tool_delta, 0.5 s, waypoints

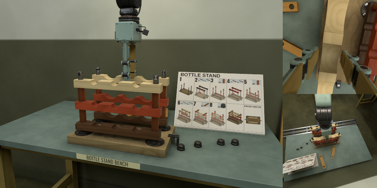R -54 151 974, 0 100 0, -29 0 -96, 55. Base. Camera 412, 0 23 97, 100 0 0

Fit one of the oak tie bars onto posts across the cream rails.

R500500488500500500501 B500500500
